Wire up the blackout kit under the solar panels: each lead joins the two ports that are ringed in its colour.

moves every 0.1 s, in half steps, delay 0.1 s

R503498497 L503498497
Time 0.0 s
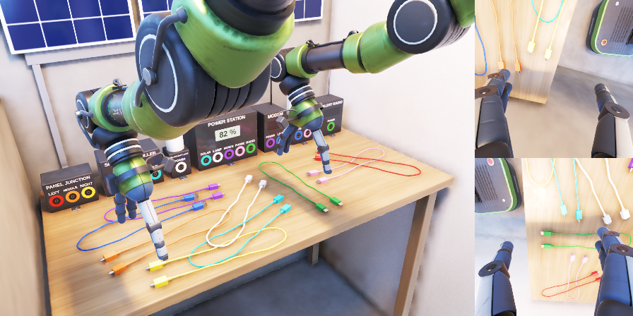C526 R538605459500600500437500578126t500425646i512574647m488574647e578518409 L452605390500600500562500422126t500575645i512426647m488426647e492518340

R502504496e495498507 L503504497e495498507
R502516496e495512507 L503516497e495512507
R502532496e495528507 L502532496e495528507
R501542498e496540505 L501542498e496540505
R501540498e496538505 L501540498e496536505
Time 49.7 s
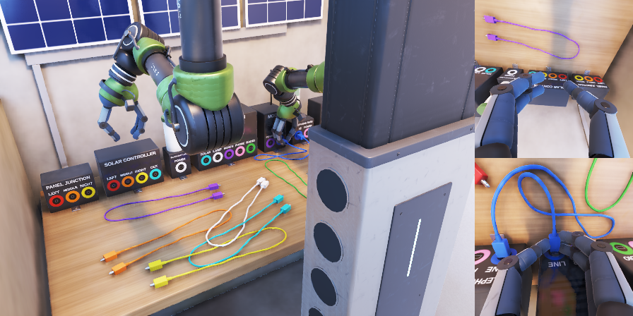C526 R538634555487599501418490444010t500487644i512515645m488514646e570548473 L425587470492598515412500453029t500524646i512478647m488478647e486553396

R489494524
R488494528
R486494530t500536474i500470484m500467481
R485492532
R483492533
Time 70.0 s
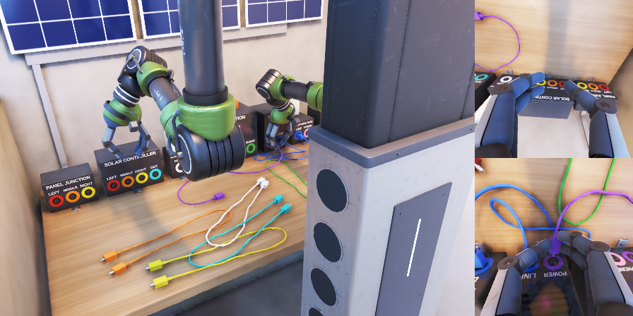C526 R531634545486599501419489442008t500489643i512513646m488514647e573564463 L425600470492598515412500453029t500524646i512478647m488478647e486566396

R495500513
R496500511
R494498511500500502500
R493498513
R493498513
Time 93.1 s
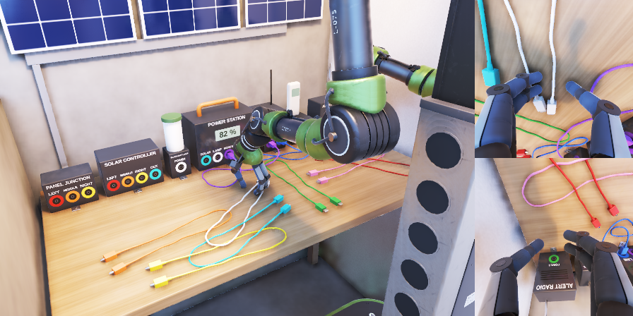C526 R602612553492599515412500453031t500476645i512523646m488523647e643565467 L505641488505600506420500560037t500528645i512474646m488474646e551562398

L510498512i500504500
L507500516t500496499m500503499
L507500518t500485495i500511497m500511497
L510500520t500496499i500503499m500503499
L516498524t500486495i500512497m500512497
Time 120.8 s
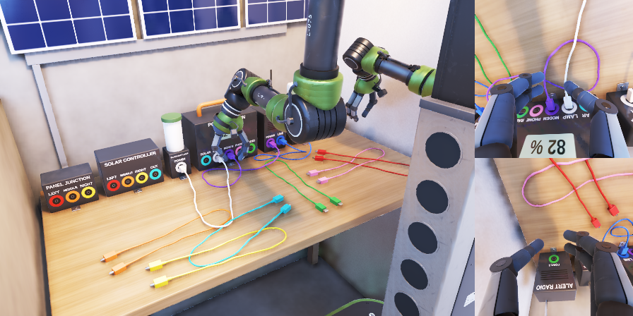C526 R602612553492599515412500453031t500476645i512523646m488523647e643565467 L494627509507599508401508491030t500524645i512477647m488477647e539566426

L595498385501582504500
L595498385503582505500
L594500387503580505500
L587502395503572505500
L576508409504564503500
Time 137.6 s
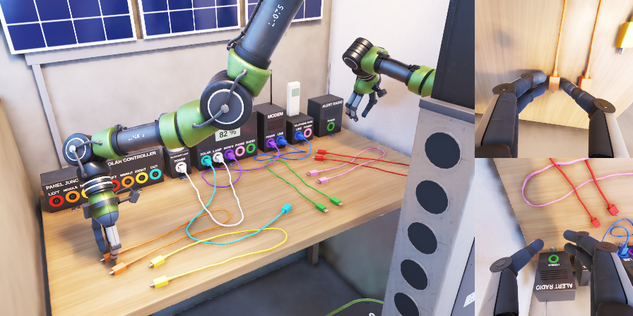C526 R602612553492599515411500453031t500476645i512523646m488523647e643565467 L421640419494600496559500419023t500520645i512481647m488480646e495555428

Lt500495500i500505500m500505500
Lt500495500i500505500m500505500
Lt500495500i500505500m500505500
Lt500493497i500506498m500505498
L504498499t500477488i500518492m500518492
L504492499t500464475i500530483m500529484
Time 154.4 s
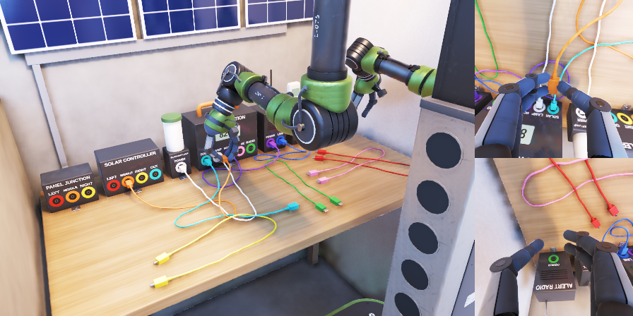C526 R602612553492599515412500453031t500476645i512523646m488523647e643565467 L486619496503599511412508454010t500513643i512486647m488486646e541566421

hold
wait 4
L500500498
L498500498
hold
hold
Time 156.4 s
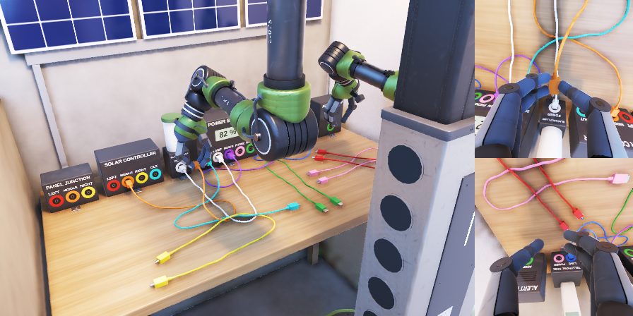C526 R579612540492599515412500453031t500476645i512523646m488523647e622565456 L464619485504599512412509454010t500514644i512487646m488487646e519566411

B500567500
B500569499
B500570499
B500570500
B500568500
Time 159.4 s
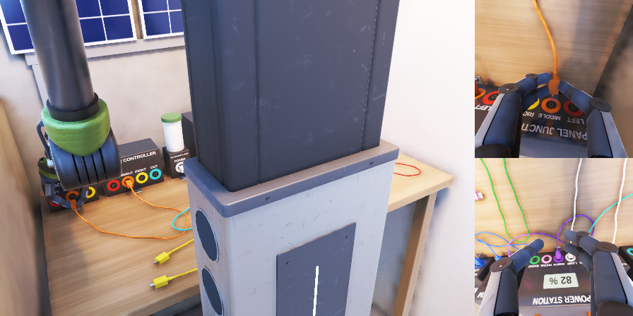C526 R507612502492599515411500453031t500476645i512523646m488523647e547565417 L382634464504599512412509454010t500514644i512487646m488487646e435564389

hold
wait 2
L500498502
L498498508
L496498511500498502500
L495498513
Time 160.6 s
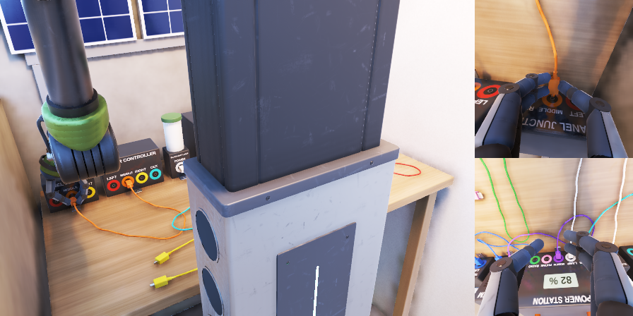C526 R507612502492599515411500453031t500476645i512523646m488523647e547565417 L381634468502599511412507453010t500514644i512487646m488487646e433563393

L494498511
L494498511
L494498511
L491496514
L491496516
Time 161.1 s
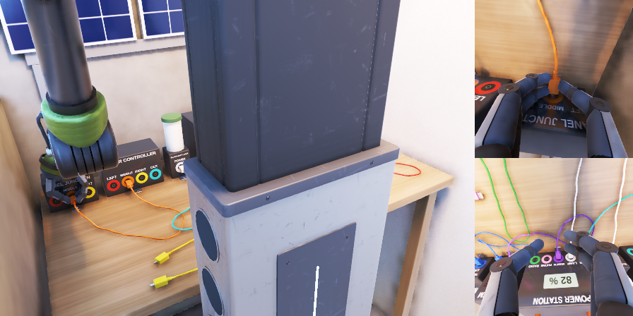C526 R507612502492599515412500453031t500476645i512523646m488523647e547565417 L380634470502599511412507453010t500514644i512487646m488487646e432562396

L490496518
L488496520
L487496524
L487496524
L485494525t500462473i500532482m500531483
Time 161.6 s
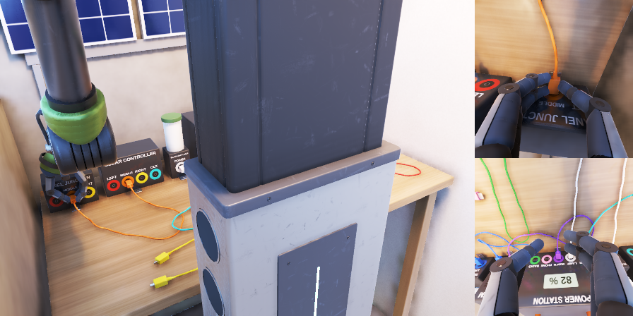C526 R507612502492599515412500453031t500476645i512523646m488523647e547565417 L379634471503599510412507453010t500514644i512487646m488487645e431561398

L484494529
L481494535
L480494539
L477494542
L497504504500500500500
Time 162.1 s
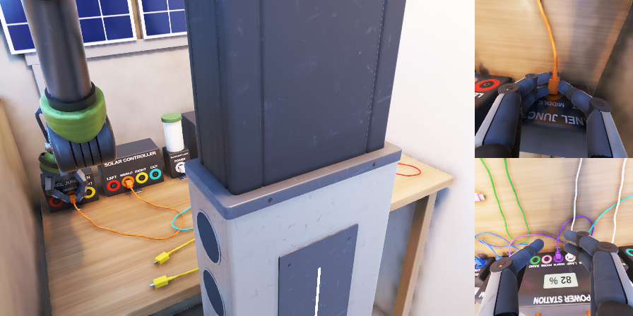C526 R507612501492598516412500453031t500476645i512523646m488523647e547565417 L379634471503600509411507454010t500513644i512487646m488486646e430561400

hold
hold
hold
hold
hold
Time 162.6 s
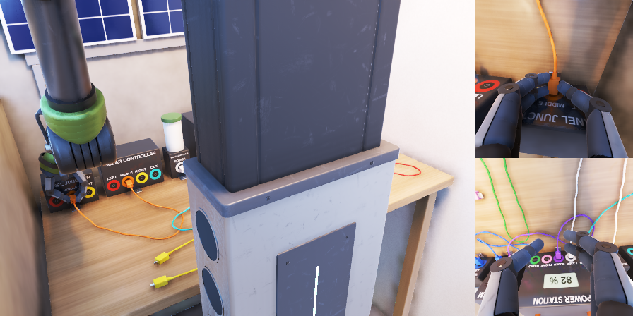C526 R507612502492599515411500454031t500476645i512523646m488523647e547565417 L379634471504600509411507455010t500513643i512486646m488486646e431561399

L500502500
L503502495
L506502493
hold
hold
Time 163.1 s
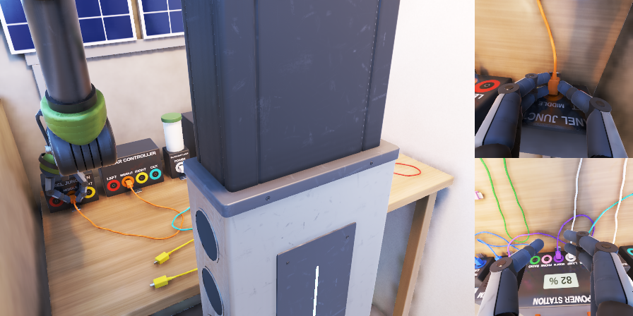C526 R507612502492599515411500454031t500476645i512523646m488523647e547565417 L379634471503599510411507455010t500513643i512486646m488486646e431562398

hold
L500498498500500500500
hold
hold
hold
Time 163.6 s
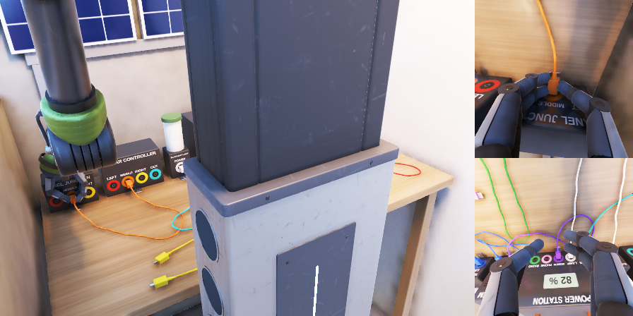C526 R507612502492599515411500453031t500476645i512523646m488523647e547565417 L379634471503599510411507455010t500513643i512486646m488486646e431562398

R491502482 L503500495t500467479i500529485m500528485
R479504463500498500500 L504502493498498500500t500485493i500513495m500513495
R463508439500494500500 L504502491t500501500i500499500m500499500
R451512419500488500500 Lt500502500i500498500m500498500
R439516400498478500500 Lt500503500i500498500m500497500
R431518386498468500500 L503498495t500500499i500500499m500501500
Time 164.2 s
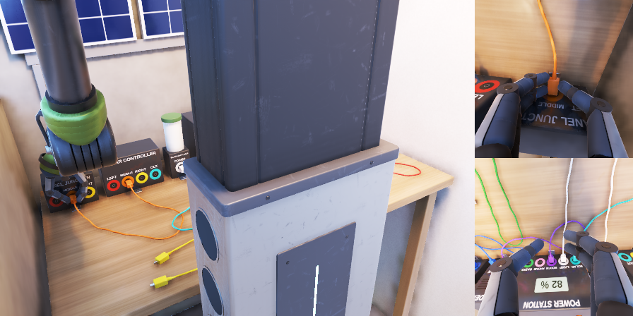C526 R502614495492599515413500451031t500476645i512523646m488523647e551565415 L379635471503599509412507454014t500515644i512484647m488484646e431562397

R425520379498456500500 L503484495t500503500i500497500m500498500
R422520374498448500500 L506470489t500505501i500493500m500494500
R422520374496438499500 L515452478502500502500t500507502m500493500
R422520372496432497500 L525438466503500505500m500495500
R422520372495422497500 L541434447504498509500m500498500
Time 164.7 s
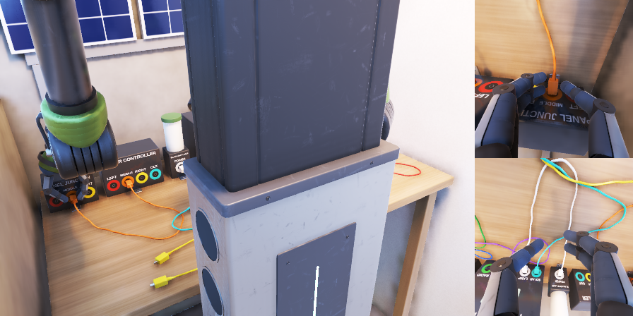C526 R487617471489599512430501428031t500476645i512523646m488523647e559564417 L380631469503600509412507454024t500520644i512479647m488479646e433563395

R422520372496416497500 L555438430505498513500t500502501
R420520371496408497500 L566444417505498513500
R420520373497402495500 L569448414506498511500t500501500
R421520376497398495500 L563452419504498509500
R424520382497394495500 L556460428503498507500
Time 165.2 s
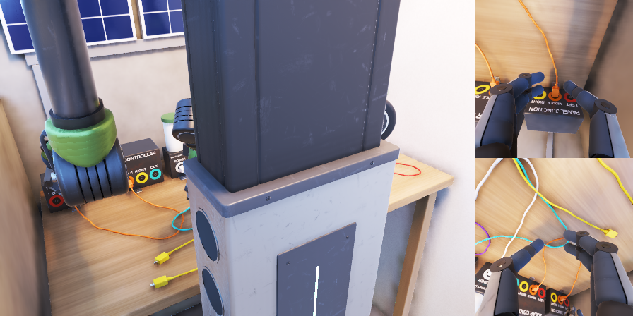C526 R471622446488599504481501402031t500476645i512523646m488523647e560564424 L390619456495599513412502453030t500524646i512477647m488477647e442566377

R429520390499394496500 L543468441
R433520397501394496500 L533476456502500502500
R443522409501402496500 L522484472
R452522425500414498500
R464524446500434498500
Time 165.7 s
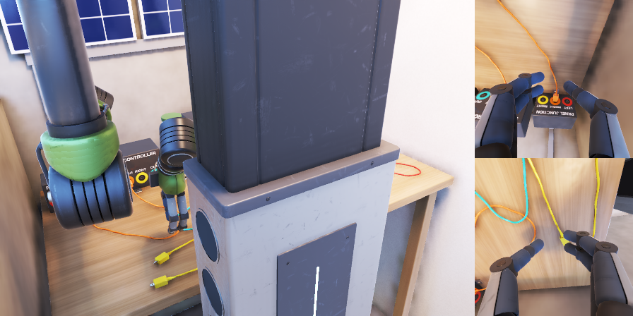C526 R457626424493600496550500413031t500476645i512523646m488523647e554565427 L398613445492599515412500452030t500524645i512477647m488477647e447565364

R475524462500452500500
R486518479500472500500
hold
hold
hold
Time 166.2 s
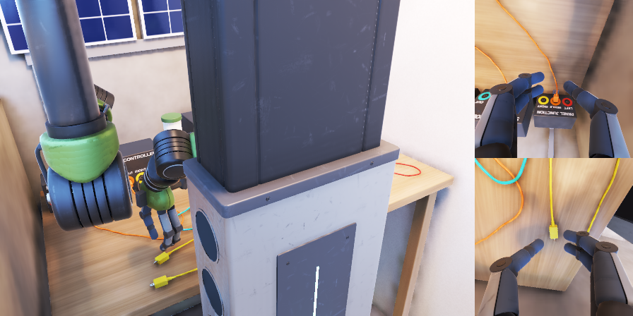C526 R452630416496600495575500434031t500476645i512523646m488523647e551565427 L399613444492599515412500452030t500524645i512477647m488477647e447565363

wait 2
R502500500
hold
R502502500
hold
R502500500
hold
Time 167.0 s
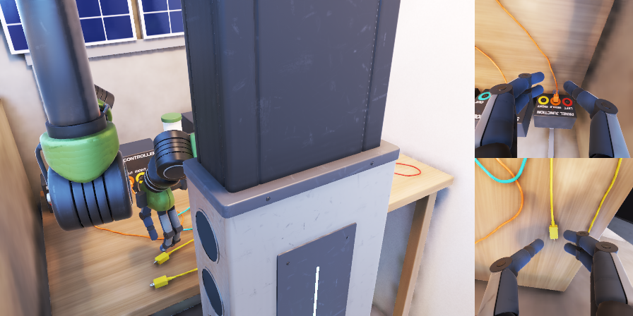C526 R452630417496600495575500434031t500476645i512523646m488523647e551565427 L399613444492599515412500452030t500524645i512477647m488477647e447565363

hold
R500518498500502502500
R501538496500504502500
R501552496
R500552498t500504500i500496500m500496500
R500544498t500505500i500495500m500495500
R502532498t500505500m500495500
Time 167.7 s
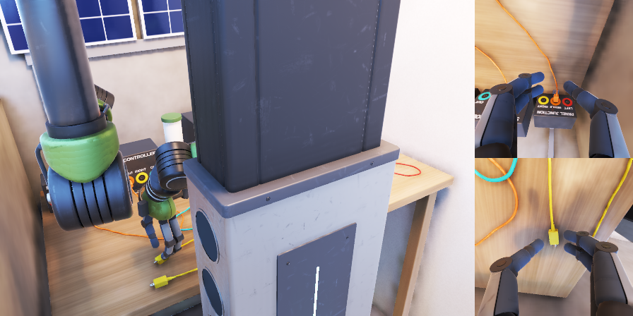C526 R452637416495600495574500433029t500476645i512523647m488523647e550565427 L399613444492599515412500452030t500524645i512477647m488477647e447565363

R502520498t500505500i500495500m500495500
Rt500505500i500495500m500495500
Rt500505500i500495500m500495500
Rt500505500i500495500m500495500
Rt500500499i500495500m500499500
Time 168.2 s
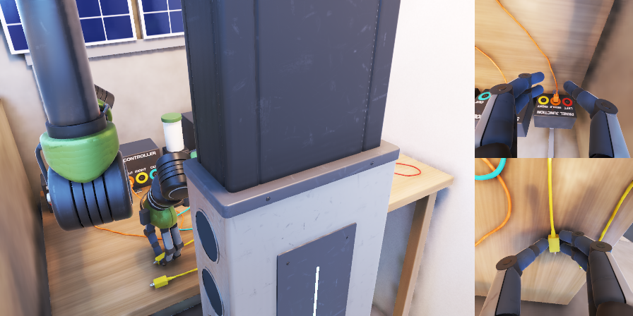C526 R452641416495600495574500433015t500484646i512516647m488516647e550566427 L399612444492599515412500452030t500524645i512477647m488477647e447565363

R500500500t500516493i500488496m500487495
R500494500t500531481i500476488m500475487
R500484500t500540471i500468481m500466480
R502468500t500538473
R502456498i500467480
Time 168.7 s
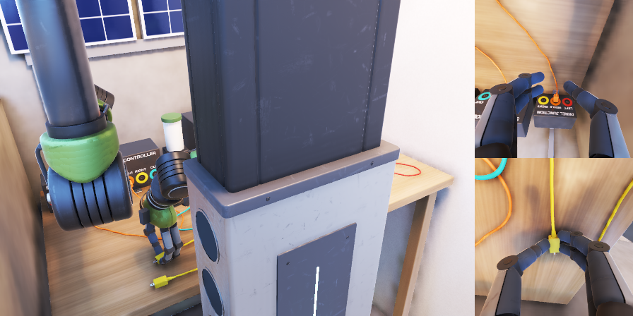C526 R452641416495600495574500433010t500487643i512514647m488514646e550566427 L399613444492599515412500452030t500524645i512477647m488477647e447565363

R502454498t500532480i500470483m500470483
R502458498t500527485i500474487m500474487
R502470498t500526486i500475487m500475487
hold
hold
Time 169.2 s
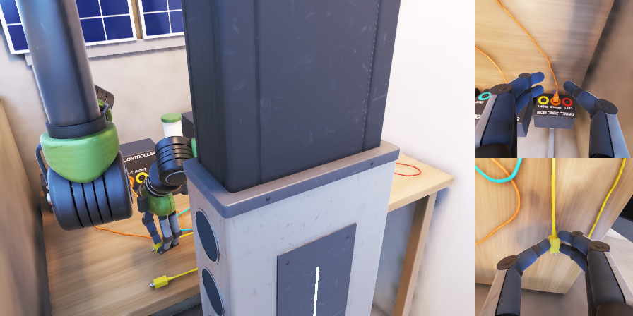C526 R452633416495600494574500433010t500487643i512515647m488514647e551565427 L399612444492599515412500452030t500524645i512477647m488477647e447565363

hold
hold
R495494515 L506496483500502500500
R489488534502502500500 L513494466500506500500
R479482561500510500500 L520488441498514498500
R473478582500522500500 L526486422496524497500
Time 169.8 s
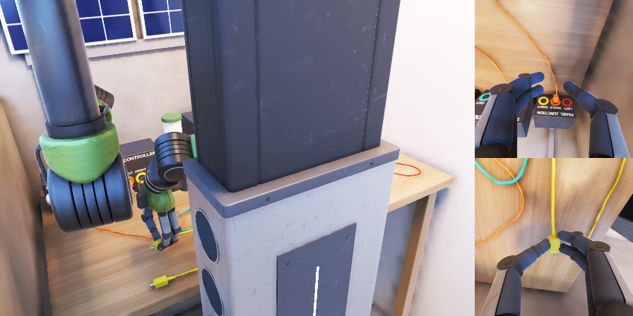C526 R451631418495600495574500433010t500487643i512515647m488514647e551565427 L399612442492599515412500453030t500524645i512477647m488477647e448565361

R467478603500540500500 L532482400495536497500
R462478619500556500500 L538478385492546498500
R461482623498568500500t500529483i500471484m500472485 L542476376492552498500
R461486621498576500500t500533480i500468482m500469482 L542476376492554498500
R465492611498582500500t500536476i500466479m500466480 L540478386494548499500
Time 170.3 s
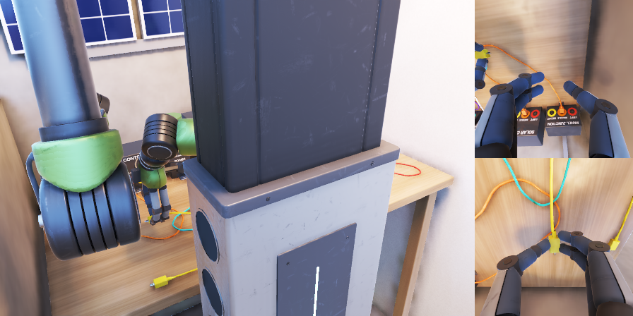C526 R445627438494600495553499415010t500487643i512515646m488514646e544566425 L406609423497599512403500476030t500524645i512477647m488477647e457559341

R469496604498584500500 L534480401494540499500
R471500594498584500500 L528484420496526499500
R474502589498584500500 L522488441498516500500
R475504583498584500500 L513492464
R476504579498584502500t500533479i500467481m500467481
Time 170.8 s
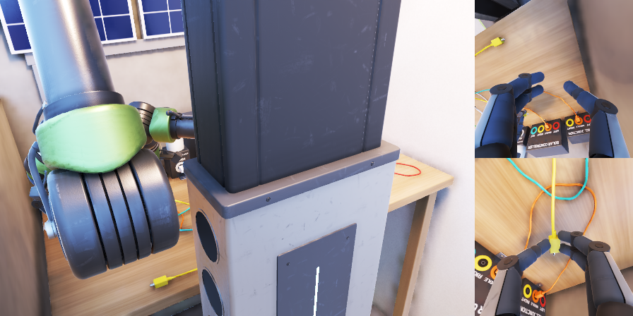C526 R438627459492600496499496400009t500488643i512514646m488514646e527565427 L412605404501600509400501502030t500524645i512477647m488477647e471547323

R477506575498584502500t500530482i500470483m500470483 L504498493
R477508573498584502500t500527486i500473486m500473486
R477510571498584502500
R476512569500582502500t500525487i500474487m500475487
R476516567499574504500
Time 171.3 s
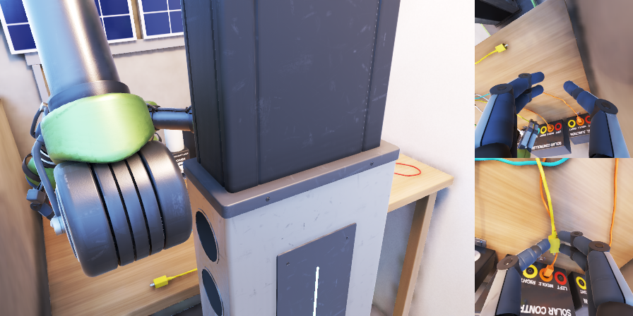C526 R433629474489599500444494417010t500487644i512514646m488514646e511560434 L413605402501600509400501503030t500524645i512477647m488477647e473545322

R477520563500566502500
R481522553500548502500t500528485i500473485m500473486
R483520543500532502500t500531482i500470483m500470484
R490514529
Rt500526487i500474487m500475487
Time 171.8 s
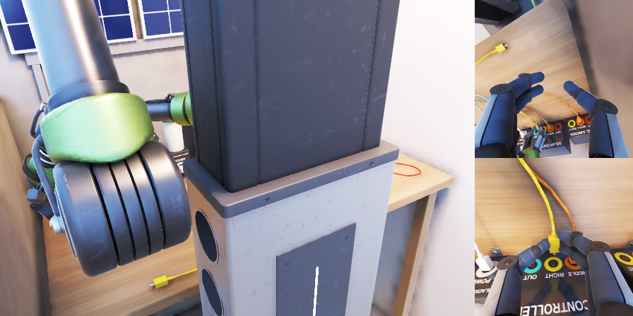C526 R428633486489599504415492447010t500487644i512514646m488514646e496552443 L413605402501600509400501503030t500524645i512477647m488477647e473545322

R499502504500502500500
hold
hold
hold
hold
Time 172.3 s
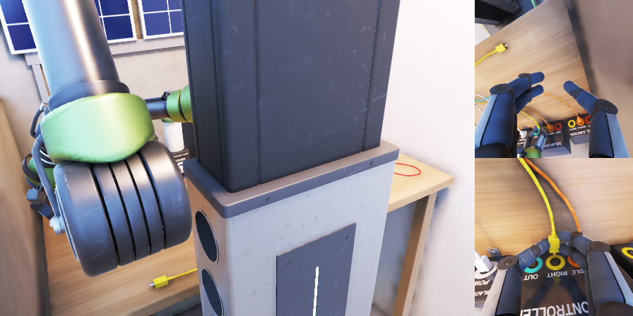C526 R427634488489599504414492450010t500487644i512514646m488513646e494551445 L413605402501600509400501503030t500524645i512477647m488477647e473545322

R500498502
R499500506
R496500509
R496500511498500502500
R493500513
R495502513
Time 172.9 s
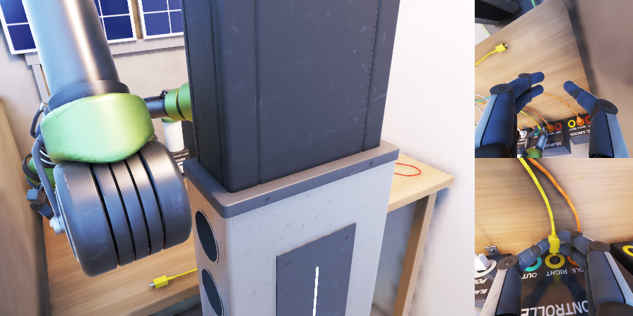C526 R426634490489599504414492450010t500487644i512514646m488513646e493549446 L413605402501600509400501503030t500524645i512477647m488477647e473545322

R495500513
R495500513
R494498511
R494498511
R493498513
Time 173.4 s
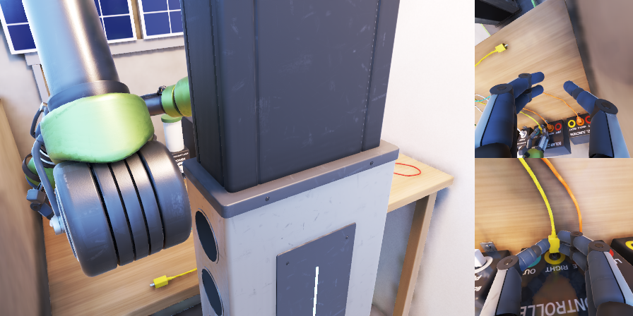C526 R425635493488599503414491450010t500487644i512514646m488513646e490547448 L413605402501600509400501503030t500524645i512477647m488477647e473545322

R495498513
R493498515t500529484i500471484m500472485
R492496517t500533480i500468481m500469482
R490496520t500536477i500466479m500466480
R489496522
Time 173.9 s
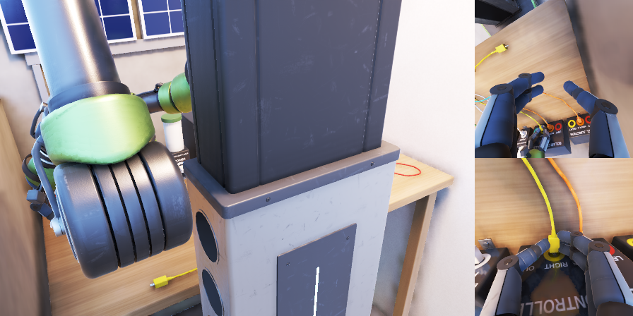C526 R424634494489599502414492450010t500487644i512514646m488513646e487545450 L413605401501600509400501503030t500524645i512477647m488477647e473545322

R489496524i500466479
R486496528502500502500t500538473i500468482m500468482
R487496526
R484496529
R483496533
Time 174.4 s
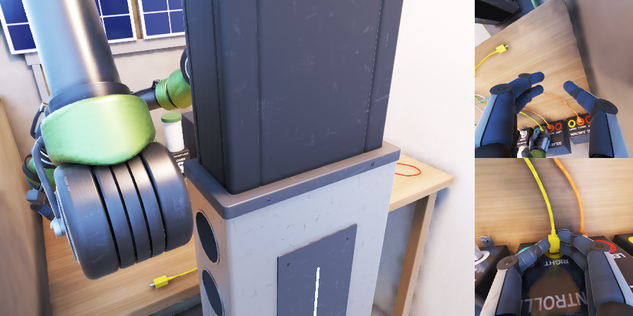C526 R424634495489599501414492449010t500487644i512514646m488514646e485542452 L413605401501600509400501503030t500524645i512477647m488477647e473545321

R480496537
R478494540
R499504506500500500500
hold
hold
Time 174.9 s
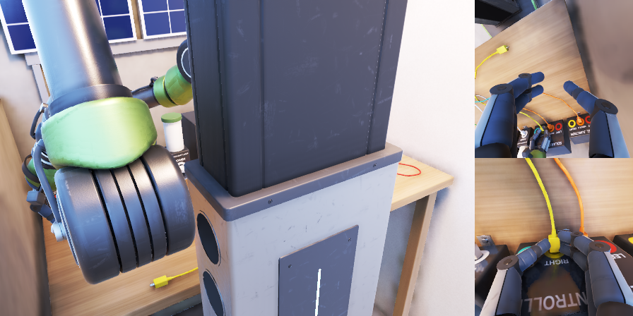C526 R424634495490599501415492449010t500487643i512514646m488514646e483539453 L414605400501600509400501503030t500524645i512477647m488477647e473545322

hold
hold
hold
R499504504
R502504498
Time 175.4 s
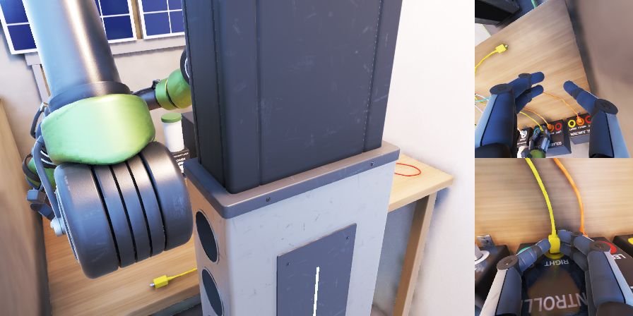C526 R424634495490599501415492449010t500487643i512514646m488514646e485542452 L413605401501600509400501503030t500524645i512477647m488477647e473545322

R503504496
hold
hold
hold
hold
Rt500521489i500482492m500482492
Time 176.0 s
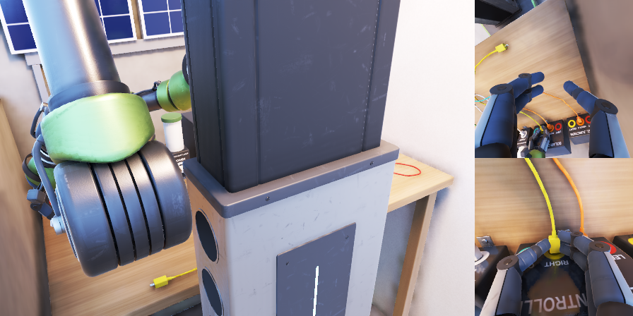C526 R424635495490599501415492449009t500488643i512514646m488514646e486543451 L413605402501600509400501503030t500524645i512477647m488477647e473545322

R503502496t500501500i500499500m500499500
Rt500499500i500501500m500501500
Rt500498500i500502500m500502500
Rt500497500i500503500m500503500
R505498497t500501500i500500499m500499500
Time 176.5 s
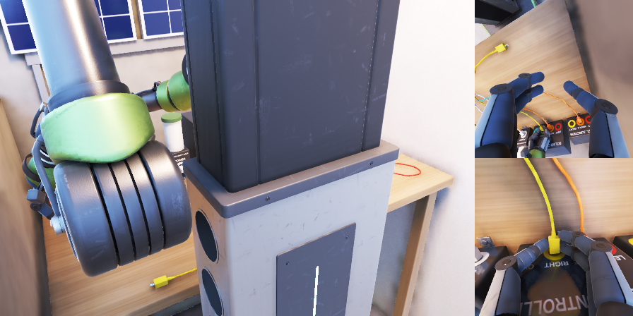C526 R424635495490599501414492449015t500484644i512517646m488516647e486543451 L413605402501600509400501503030t500524645i512477647m488477647e473545322

R509482494t500494500i500505500m500506500
R520466492t500493501i500505500m500506500
R542452494504502501500t500493501
R570444496506502499500
R604448501508504500500
